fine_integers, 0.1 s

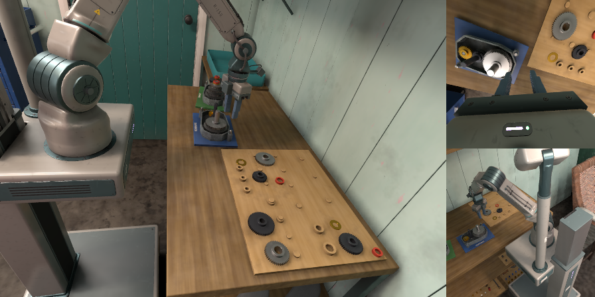R 501 171 932, 0 0 -100, 36 -93 0, 39. Base. Camera 262 -574 1341, 24 77 -59, 97 -19 15
50085,17082,93227,30871,5743,-59,3944,0,0,0

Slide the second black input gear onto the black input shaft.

52018,12482,91716,31130,4119,-61,3944,9,1,-3
